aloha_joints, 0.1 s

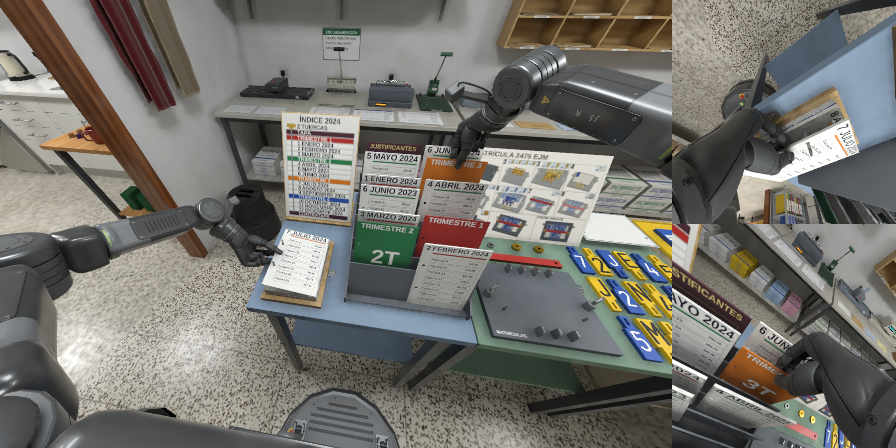R joints 110 34 -103 70 -94 68 -142, 628 -223 305, -7 0 -100, 100 -2 -7, 0, tips 15 39 125, 24 53 126, 6 54 126, -10 40 66, -22 39 59. L joints 70 59 -94 81 125 -61 99, 458 244 53, 3 -96 -26, 10 -26 96, 0, tips 15 -38 125, 23 -51 126, 6 -52 125, -10 -43 56, -22 -42 51. Torso joints 375. Base. Head 8 45. Camera 74 13 600, 70 10 -71, 14 -99 0
[1.224, 1.038, -1.634, 1.411, 2.174, -1.063, 1.733, 0.00, 0.015, -0.038, 0.125, 0.023, -0.051, 0.126, 0.006, -0.052, 0.125, -0.010, -0.043, 0.056, -0.022, -0.042, 0.051, 1.924, 0.599, -1.796, 1.221, -1.639, 1.187, -2.471, 0.00, 0.015, 0.039, 0.125, 0.024, 0.053, 0.126, 0.006, 0.054, 0.126, -0.010, 0.040, 0.066, -0.022, 0.039, 0.059, 0.375, 0.000, 0.000, 0.000, 0.141, 0.786]

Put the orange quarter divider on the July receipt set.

[1.315, 1.028, -1.705, 1.500, 1.976, -1.056, 1.937, 0.00, 0.019, -0.055, 0.118, 0.021, -0.041, 0.122, 0.006, -0.047, 0.122, -0.011, -0.043, 0.055, -0.021, -0.042, 0.051, 1.919, 0.564, -1.786, 1.148, -1.586, 1.244, -2.532, 0.00, 0.017, 0.060, 0.116, 0.022, 0.046, 0.122, 0.006, 0.045, 0.121, -0.010, 0.040, 0.063, -0.021, 0.039, 0.056, 0.375, 0.000, 0.000, 0.000, 0.140, 0.786]
